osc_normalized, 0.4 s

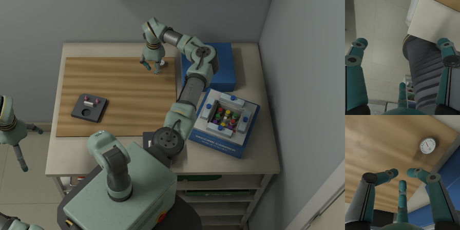R 435 -598 911, 0 0 -100, -83 -56 0, 22, tips 0 -19 146, 17 10 147, -16 10 147. L 449 55 1085, 0 0 -100, 0 -100 0, 142, tips 0 82 147, 71 -41 147, -71 -41 147. Base. Camera -339 267 2362, 32 -43 -84, -76 -65 4

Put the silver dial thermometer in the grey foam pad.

[0.109, -0.324, -0.079, 0.008, -0.008, -0.267, 0.70, 0.000, 0.000, 0.000, 0.000, 0.000, 0.000, 0.000, 0.000, 0.000, 0.000, 0.000, 0.000, 0.000, 0.000, 0.000, -1.00, 0.000, 0.000, 0.000, 0.000, 0.000, 0.000, 0.000, 0.000, 0.000, 0.000, 0.000, 0.000]
